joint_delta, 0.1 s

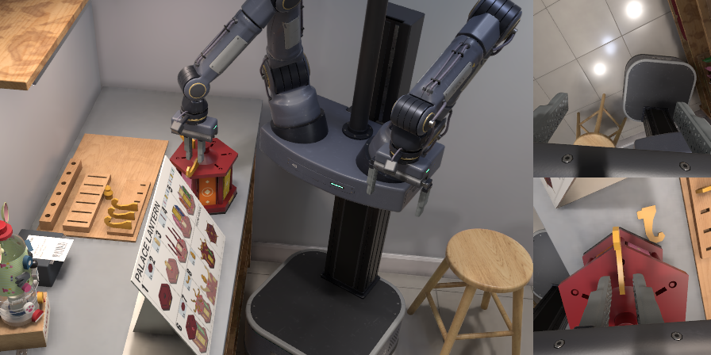R joints -48 39 -72 119 26 43 -52, 374 -269 188, 0 0 -100, 28 -96 0, 22. L joints 2 -1 0 114 -22 67 7, 344 285 310, 0 0 -100, 0 -100 0, 110. Torso joints 586. Base. Camera 1508 696 1292, -66 -43 -62, -58 82 5

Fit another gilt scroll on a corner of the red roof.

R467498450472491555539500 L500500500498500502500500 T499
